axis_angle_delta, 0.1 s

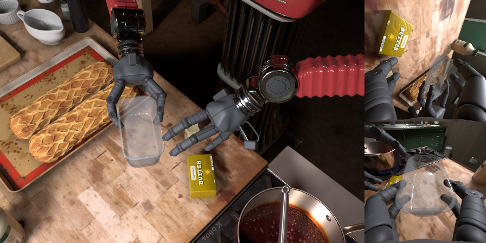R 637 91 142, 53 73 -44, 83 -56 7, 76, tips 18 -46 146, 18 46 146, -18 42 147, -18 -42 146. L 592 214 142, 59 -37 -72, 75 -8 66, 114, tips 18 65 147, 18 -65 147, -18 -65 147, -18 64 147. Camera 890 488 810, -40 -40 -82, -72 70 1

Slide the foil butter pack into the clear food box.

right position: 0.0 0.0 0.0; rotation: 1.00 -0.09 -0.01 0.1; gripper: 6.1; thumb: 0.0 1.2 -0.1; index: 0.0 -2.6 -0.4; middle: 0.0 -2.5 -0.5; ring: 0.0 2.6 -0.5
left position: -1.0 1.4 -0.6; rotation: 0.02 0.61 0.79 14.5; gripper: 11.4; thumb: 0.0 0.0 0.0; index: 0.0 0.0 0.0; middle: 0.0 0.0 0.0; ring: 0.0 -0.1 0.0
